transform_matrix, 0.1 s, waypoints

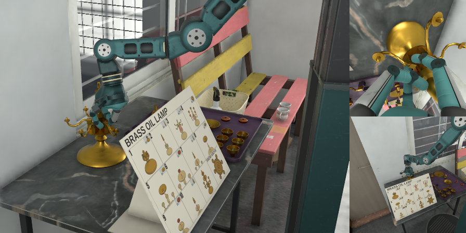R 553 49 131, 24 -22 -95, 66 -68 32, 27, tips 0 30 106, 16 9 153, -16 9 153. Base. Camera 201 1290 718, 10 -91 -40, -99 -12 3
matrix: 0.715 0.658 0.236 0.553 0.699 -0.679 -0.224 0.049 0.013 0.325 -0.946 0.131; gripper: 0.027; thumb: 0.000 0.030 0.106; index: 0.016 0.009 0.153; middle: -0.016 0.009 0.153
base: 0.000 0.000 0.000

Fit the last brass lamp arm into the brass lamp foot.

matrix: 0.715 0.659 0.236 0.553 0.699 -0.679 -0.224 0.049 0.013 0.325 -0.946 0.131; thumb: 0.000 0.030 0.107; index: 0.015 0.009 0.153; middle: -0.015 0.009 0.153
base: 0.000 0.000 0.001
